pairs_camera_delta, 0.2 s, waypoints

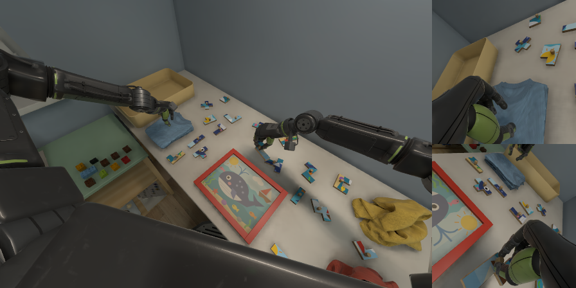R 193 8 635, 0 58 82, -85 -44 31, 1, tips 15 34 125, 16 57 126, 6 44 71, -10 40 63, -21 40 56. L -219 -111 692, 0 58 81, -16 80 -58, 14, tips 15 -26 124, 15 -67 125, 6 -44 74, -10 -40 66, -22 -39 60. Base. Camera 607, 0 -59 -81

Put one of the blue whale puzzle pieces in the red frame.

R: position x=+3 y=+29 z=-21 rotation rx=-0.1 ry=-10.7 rz=-13.9 grip=-1 thumb thumb_x=+1 thumb_y=+4 thumb_z=-1 index index_x=+0 index_y=-4 index_z=-1 middle middle_x=+0 middle_y=+0 middle_z=+0 ring ring_x=+0 ring_y=+0 ring_z=+1 little little_x=+1 little_y=+0 little_z=+0 | L: position x=+0 y=+0 z=+0 thumb thumb_x=+0 thumb_y=+0 thumb_z=+0 index index_x=+0 index_y=+0 index_z=+0 middle middle_x=+0 middle_y=-1 middle_z=+0 ring ring_x=+0 ring_y=+0 ring_z=+0 little little_x=+1 little_y=+0 little_z=+1 | base forward=+0 left=+0 turn_left=+0.0
